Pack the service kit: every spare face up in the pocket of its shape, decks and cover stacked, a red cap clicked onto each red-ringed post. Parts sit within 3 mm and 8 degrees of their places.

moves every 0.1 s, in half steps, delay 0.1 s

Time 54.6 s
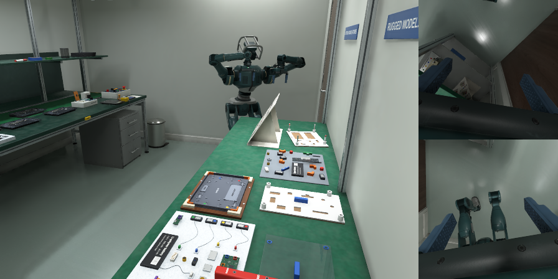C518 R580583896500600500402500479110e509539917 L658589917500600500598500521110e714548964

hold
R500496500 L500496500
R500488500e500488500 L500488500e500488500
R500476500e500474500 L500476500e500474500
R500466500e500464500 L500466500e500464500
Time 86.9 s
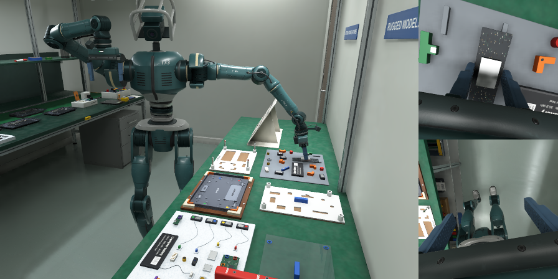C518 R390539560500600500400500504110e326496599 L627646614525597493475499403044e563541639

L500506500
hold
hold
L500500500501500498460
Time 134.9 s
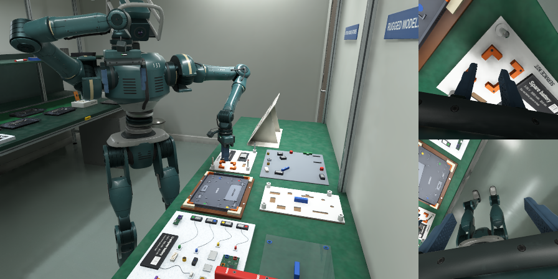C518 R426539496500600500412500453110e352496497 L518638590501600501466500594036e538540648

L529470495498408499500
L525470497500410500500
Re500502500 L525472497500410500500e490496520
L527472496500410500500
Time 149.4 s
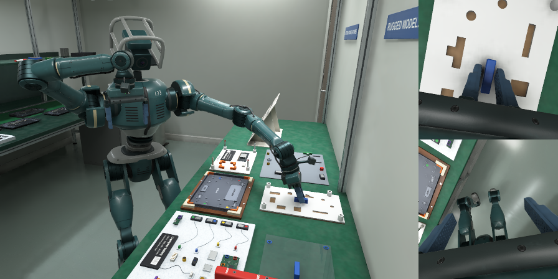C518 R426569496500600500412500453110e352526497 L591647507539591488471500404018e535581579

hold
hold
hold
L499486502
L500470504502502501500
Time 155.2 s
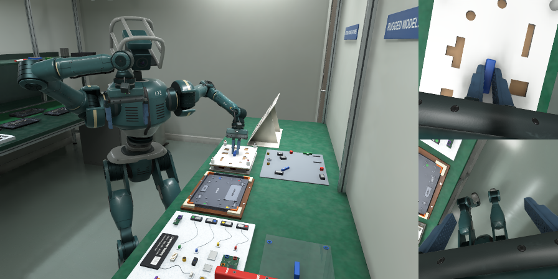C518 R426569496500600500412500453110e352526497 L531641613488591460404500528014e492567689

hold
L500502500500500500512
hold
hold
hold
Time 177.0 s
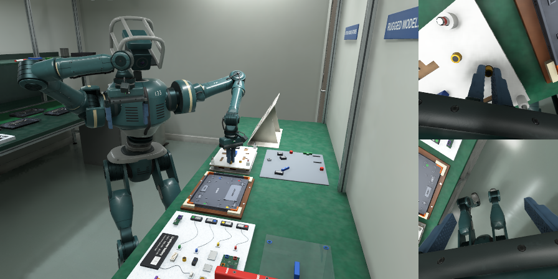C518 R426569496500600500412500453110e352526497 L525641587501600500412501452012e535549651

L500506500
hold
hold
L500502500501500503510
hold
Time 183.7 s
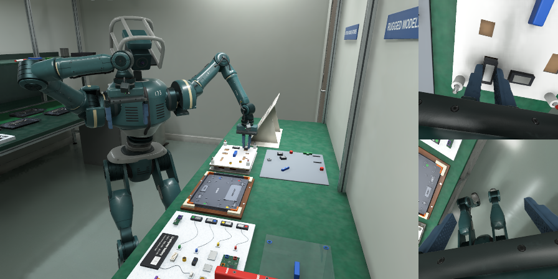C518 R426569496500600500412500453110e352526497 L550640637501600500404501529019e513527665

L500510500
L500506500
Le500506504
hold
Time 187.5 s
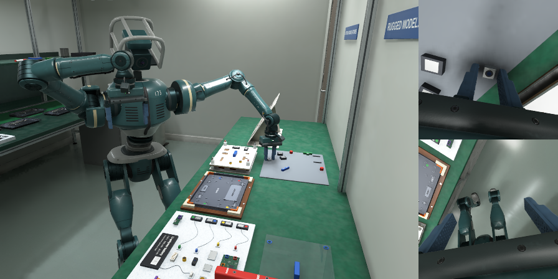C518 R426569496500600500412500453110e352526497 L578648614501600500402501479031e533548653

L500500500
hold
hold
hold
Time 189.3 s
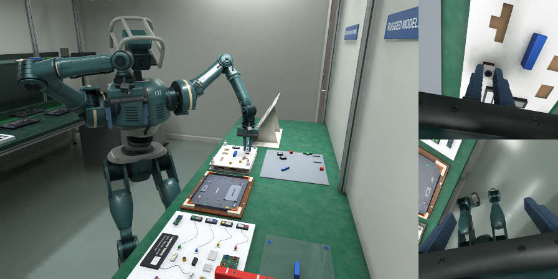C518 R426569496500600500412500453110e352526497 L549639621501600500404501529017e518528660

hold
hold
L500504500502498501500
L500506500
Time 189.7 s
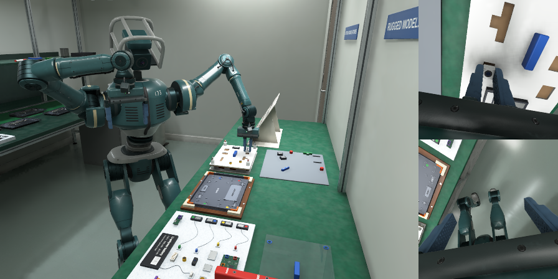C518 R426569496500600500412500453110e352526497 L549639622501600500404501528017e518529660

L501508498
L501508498
L498510499
L497510501
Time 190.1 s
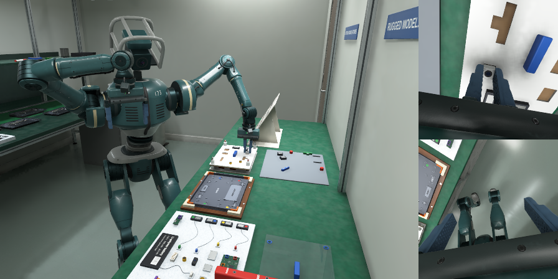C518 R426569496500600500412500453110e352526497 L550641621500600500404500528017e520530660

hold
hold
hold
L500500500500500500510
L500500500500500500509
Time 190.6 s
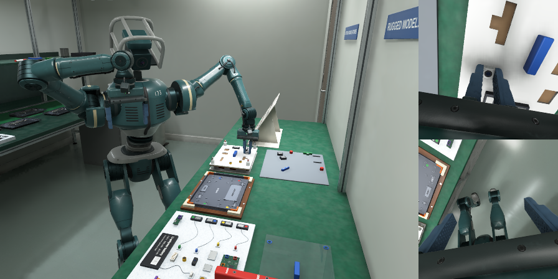C518 R426569496500600500412500453110e352526497 L549642621500600500404500528017e520530659

hold
hold
L504490500500498500500
L510474499
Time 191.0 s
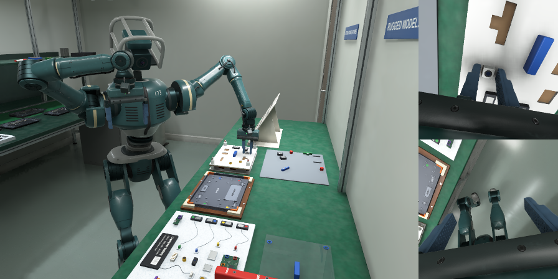C518 R426569496500600500412500453110e352526497 L549642621500600500404500528026e520530659

L534472498503492499500
L573486497506480499500
L606500497507470500500
L622504496507466500500
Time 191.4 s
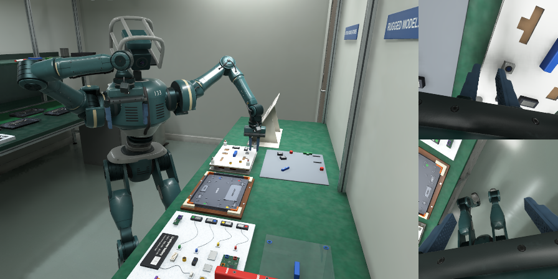C518 R426569496500600500412500453110e352526497 L561637621500600503402500517026e521531659

L625504498508464498500
L618506498508468498500
L606510497507474497517
L587518499505482496500
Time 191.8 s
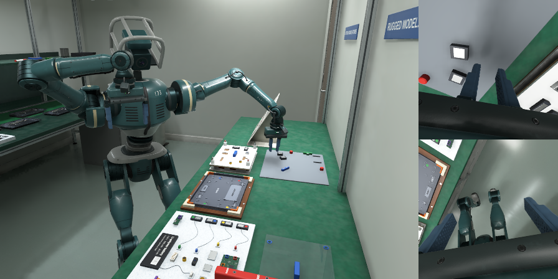C518 R426569496500600500412500453110e352526497 L587638620499600508400499492027e532546654

L559522500504490498500
L532526502
L514520500
L503510499
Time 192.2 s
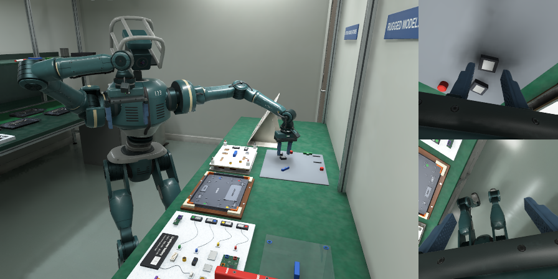C518 R426569496500600500412500453110e352526497 L598643620498599510401500486043e538562649

L500502500
hold
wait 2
L501504498
L500508496
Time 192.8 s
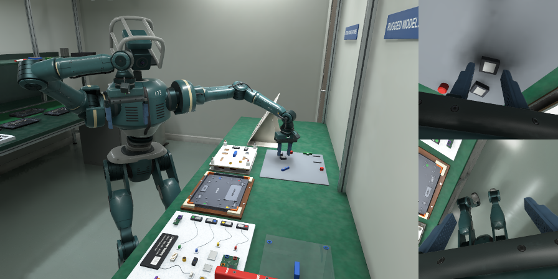C518 R426569496500600500412500453110e352526497 L598644620499599510401501486043e538563649

L499512497
L500514500
L500514500
L500510500
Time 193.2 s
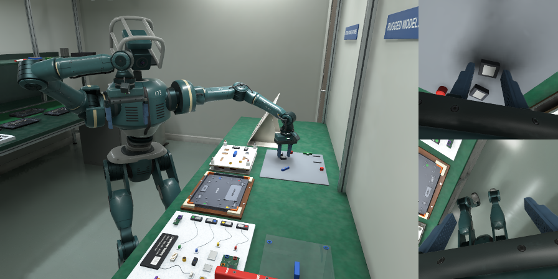C518 R426569496500600500412500453110e352526497 L598646620499599510401501486043e538565649

hold
hold
L500500500500500500460
L500502500500500500460
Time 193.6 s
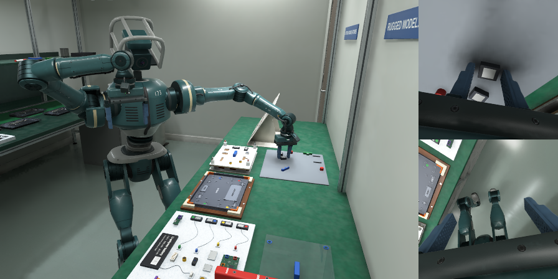C518 R426569496500600500412500453110e352526497 L598647620499599510401501486043e538565648

L500502500500500500461
hold
hold
hold
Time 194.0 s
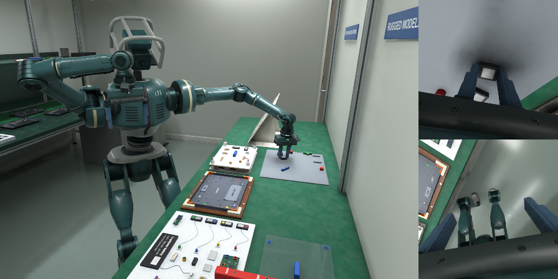C518 R426569496500600500412500453110e352526497 L598647620499599510401501486030e538565648

L497480501
L489462502500496500500
L456458509498480499500
L418466516498462499500
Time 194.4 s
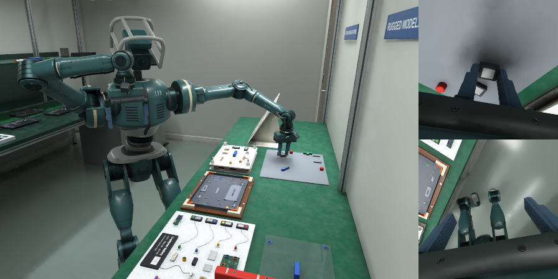C518 R426569496500600500412500453110e352526497 L596642620499600510401501483030e538561649

L389470524497450501500e454386527
L373474527497440501500e444396528
L369482529499434502500
L366490530498432503500
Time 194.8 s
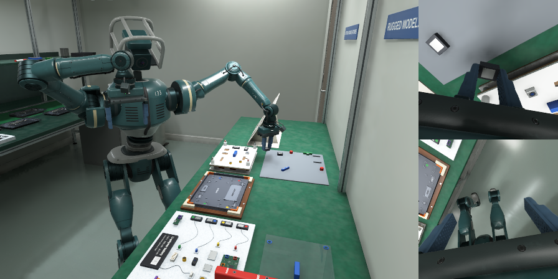C518 R426569496500600500412500453110e352526497 L572636626497600508416502446030e528538655

L366496530498434503500
L367500528501438503500
L373502527501448503500
L383502527501458503500
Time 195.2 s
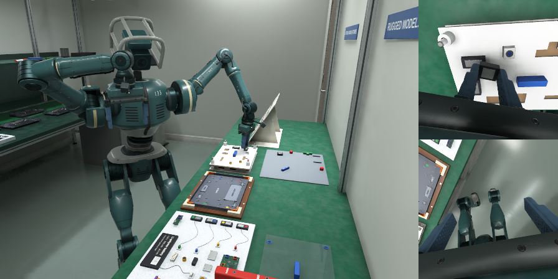C518 R426569496500600500412500453110e352526497 L543636632493600505450501413030e516521655

L403502521501468503500
L423504517501476503500
L453512510501488503500
L478520505501494503500
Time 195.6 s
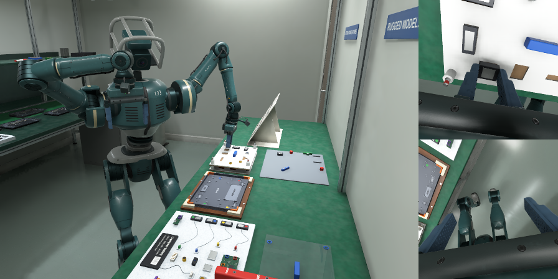C518 R426569496500600500412500453110e352526497 L524637636491600503471500404030e510512651

L492516502
hold
L500500500
hold
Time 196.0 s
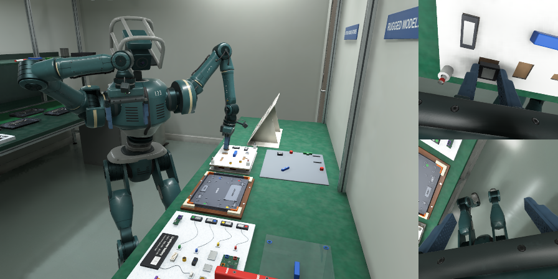C518 R426569496500600500412500453110e352526497 L522640636490599503472500404030e513513648

hold
hold
L503502502
L506506502
L504508500499500497500
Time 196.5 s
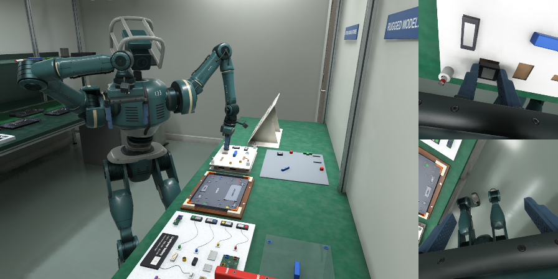C518 R426569496500600500412500453110e352526497 L523640636490599503472500404030e514513649

L502506501
L500506500500500500500
L500508500
L500508500
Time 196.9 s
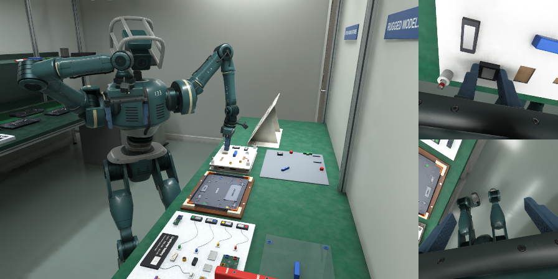C518 R426569496500600500412500453110e352526497 L523642637491600503472500404030e515514647

hold
hold
hold
L500502500500500500510
L500502500500500500509
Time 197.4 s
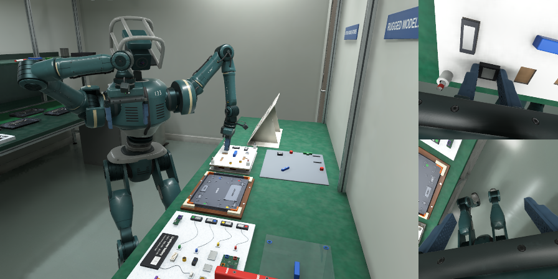C518 R426569496500600500412500453110e352526497 L523642637491600503472501404030e516515647

hold
hold
L503488499
L508472498
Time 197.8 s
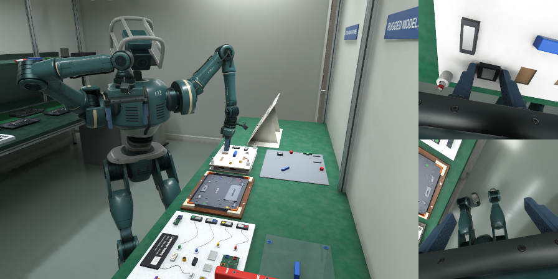C518 R426569496500600500412500453110e352526497 L523642637491600503471501404039e517515647

L533464500
L569466500501498503500
L599472498501496506500
L615478496501496506500
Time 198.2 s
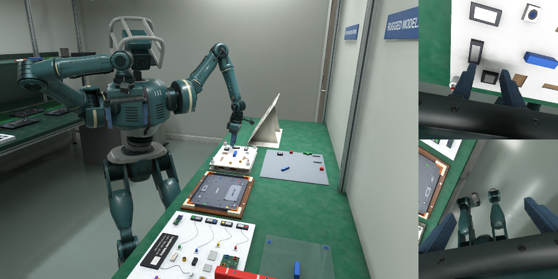C518 R426569496500600500412500453110e352526497 L534634636489599503473500404039e510514654

L625482495501496506500
L626490496501494506500
L625502498501494506500
L623514498502496504500
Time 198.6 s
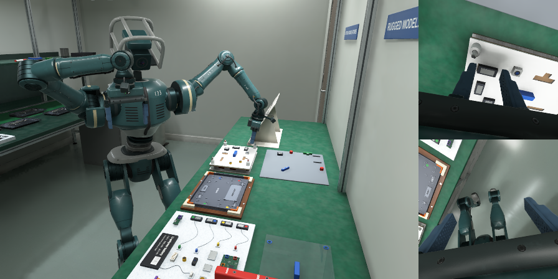C518 R426569496500600500412500453110e352526497 L561631636484599503476499403039e518524656

L621526497502496504500
L615536498502496504500
L600540500
L581538500503498499500
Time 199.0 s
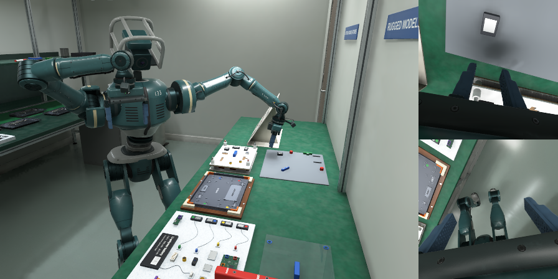C518 R426569496500600500412500453110e352526497 L586636635480598503479498402039e533544652

L556532503
L528530504
L512520503501500498500
L506508502
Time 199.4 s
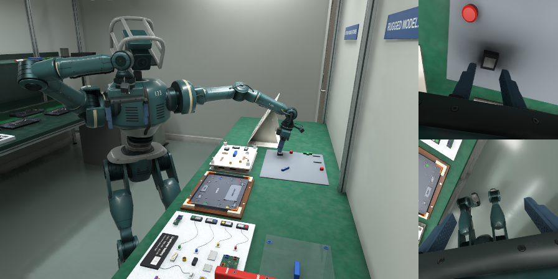C518 R426569496500600500412500453110e352526497 L596643635479598503479499402039e538564648

hold
hold
hold
L500504500
L500510500
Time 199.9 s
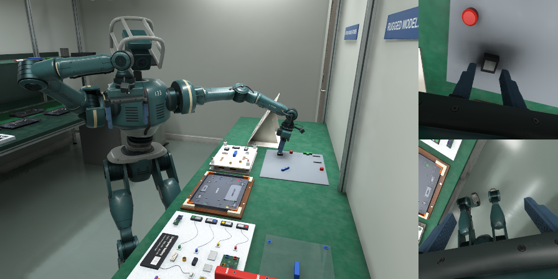C518 R426569496500600500412500453110e352526497 L597644635480598503479499402039e538566648

L500512500
L500512500
L500512500
L500510500
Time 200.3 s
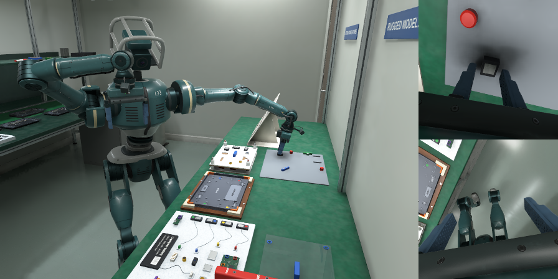C518 R426569496500600500412500453110e352526497 L596646635480598503479499402039e538567648

hold
L500502500
L500500500500500500461
hold
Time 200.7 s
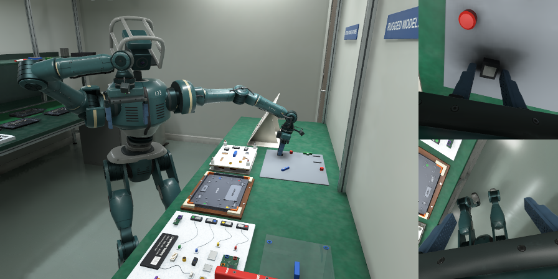C518 R426569496500600500412500453110e352526497 L597647635480598503479499402039e539568648

L500502500
hold
hold
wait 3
L498484499
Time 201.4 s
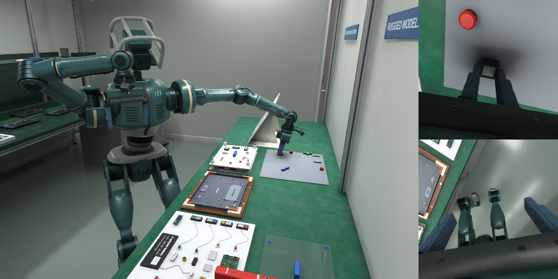C518 R426569496500600500412500453110e352526497 L597647635480598503479499402024e539568648

L492464497
L467452493501502498500
L430454486e475386520
L403458485500504500500
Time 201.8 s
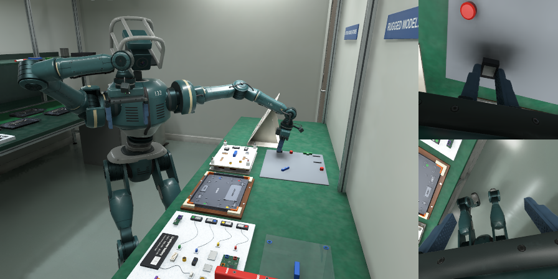C518 R426569496500600500412500453110e352526497 L593641634481598504478500402024e537558649

L388464482499504502500
L382472483
L379476481499504502500
L380484479499506502500
